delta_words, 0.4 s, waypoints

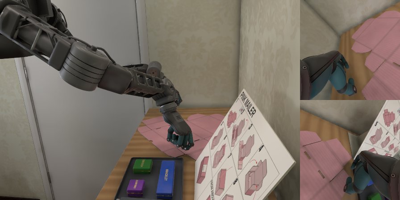R 72 431 809, -19 98 4, 67 16 -73, 17, tips 16 24 105, 17 68 107, 6 44 73, -10 40 65. L 78 414 1238, -17 99 3, -96 -15 -24, 21, tips 16 -21 106, 17 -71 107, 6 -43 74, -10 -40 66. Base. Camera 1283, -2 28 96, 100 7 0

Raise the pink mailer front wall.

R right 1 down 10 near 1 open 5t500497501i499504501m500500501r500500501 L right 0 open 1t501501500i500498500m500500501r500500501 B500500500
